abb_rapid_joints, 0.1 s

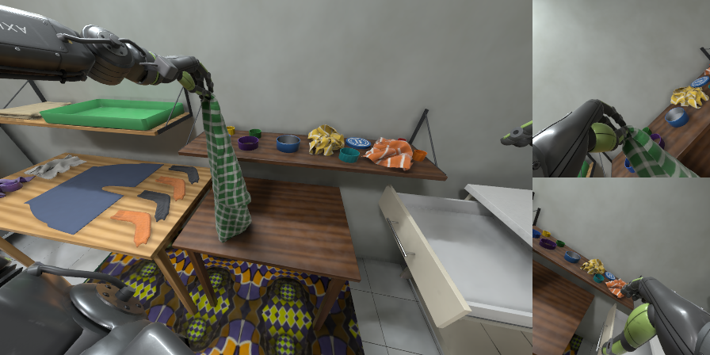R joints 104 55 -52 119 80 -83 48, 440 -159 1333, 36 22 -91, 87 28 41, 90, tips 15 -6 124, 21 99 125, 4 99 125, -13 100 122, -28 98 106. L joints 16 147 -22 106 -5 6 145, 475 459 1358, 61 8 -79, -79 -3 -61, 0, tips 21 -55 120, 20 -69 125, 4 -43 122, -13 -54 121, -28 -56 109. Torso joints 468. Base. Head 30 35. Camera 98 47 1454, 71 41 -57, 50 -87 0
T_ROB_R: MoveAbsJ [103.7,55.2,-51.8,119.3,79.9,-83.5,48.5], vmax, fine, tool0;
T_ROB_R: g_MoveTo 90.3;
T_ROB_R: Set_thumb [14.6,-5.9,124.1];
T_ROB_R: Set_index [20.9,99.2,125.2];
T_ROB_R: Set_middle [3.8,99.5,125.2];
T_ROB_R: Set_ring [-12.8,99.9,121.6];
T_ROB_R: Set_little [-28.2,98.2,105.6];
T_ROB_L: MoveAbsJ [16.3,146.9,-21.8,106.4,-5.2,6.5,145.0], vmax, fine, tool0;
T_ROB_L: g_MoveTo 0.0;
T_ROB_L: Set_thumb [20.8,-54.8,120.2];
T_ROB_L: Set_index [20.4,-69.2,125.0];
T_ROB_L: Set_middle [4.0,-43.1,121.8];
T_ROB_L: Set_ring [-12.7,-54.3,121.2];
T_ROB_L: Set_little [-27.5,-56.1,109.2];
Set_torso [467.6];
Set_base [0.0,0.0,0.0];
Set_head [30.1,34.9];

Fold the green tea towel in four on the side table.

T_ROB_R: MoveAbsJ [103.8,55.1,-51.8,119.3,79.8,-83.6,48.6], vmax, fine, tool0;
T_ROB_R: g_MoveTo 90.8;
T_ROB_R: Set_thumb [15.4,-6.9,124.2];
T_ROB_R: Set_middle [3.9,99.5,125.0];
T_ROB_R: Set_ring [-12.7,99.1,121.6];
T_ROB_R: Set_little [-28.4,99.1,105.4];
T_ROB_L: MoveAbsJ [16.4,146.8,-21.9,106.4,-5.3,6.6,144.9], vmax, fine, tool0;
T_ROB_L: Set_thumb [18.8,-73.3,109.0];
T_ROB_L: Set_index [20.2,-53.5,120.6];
T_ROB_L: Set_middle [4.6,-41.3,120.1];
T_ROB_L: Set_ring [-12.7,-54.2,121.3];
Set_base [0.0,-0.3,0.0];
